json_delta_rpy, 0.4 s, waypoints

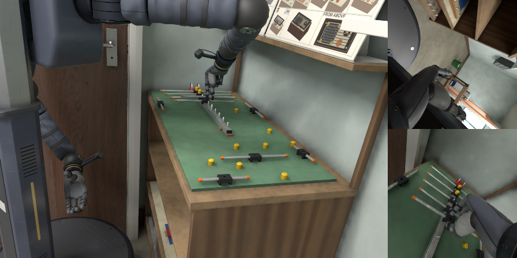R 530 -244 875, -1 0 -100, 64 77 0, 8, tips 16 31 124, 16 63 125, 7 45 63, -10 43 56, -22 41 51. L 0 -103 621, -67 -57 48, 5 61 79, 96, tips 15 12 123, 21 -106 124, 4 -106 125, -13 -107 122, -28 -104 102. Base. Camera -488 -865 1217, 77 51 -38, 58 -81 9

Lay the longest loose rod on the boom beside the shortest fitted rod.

{"right": {"position": {"x": 0.6, "y": 0.6, "z": -6.1}, "rotation": {"roll": 0.0, "pitch": -0.5, "yaw": 0.0}, "grip": 0.00, "thumb": {"thumb_x": 0.8, "thumb_y": 14.3, "thumb_z": -4.6}, "index": {"index_x": 1.8, "index_y": -13.0, "index_z": -4.9}, "middle": {"middle_x": 0.0, "middle_y": 0.0, "middle_z": -0.1}, "ring": {"ring_x": -0.3, "ring_y": -0.6, "ring_z": 0.0}, "little": {"little_x": 0.4, "little_y": 0.0, "little_z": 0.0}}, "left": {"position": {"x": -0.3, "y": -0.5, "z": 0.0}}}
